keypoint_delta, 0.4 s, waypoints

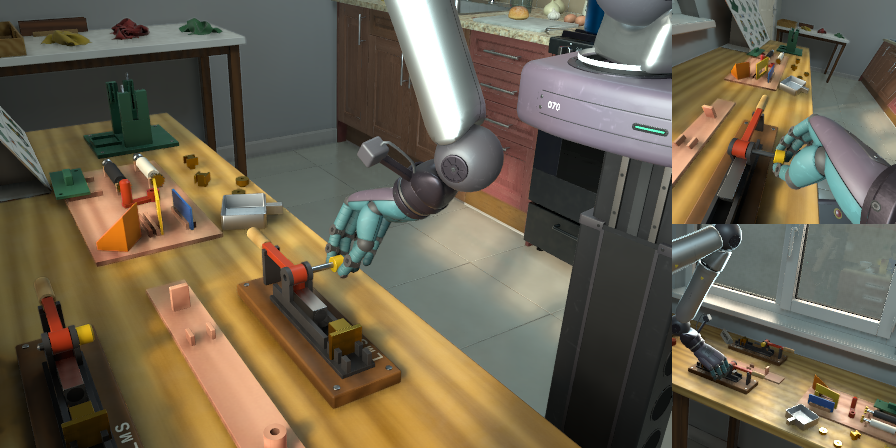R 7 419 756, -43 89 -14, -37 -3 93, 10, tips 14 32 124, 21 60 126, 4 53 126, -12 51 122, -27 52 109. Camera 1331, 0 43 90, 100 0 0

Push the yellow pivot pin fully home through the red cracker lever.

R492500495496499508503499489t503513497i499488496m501497499r500500500l500500500
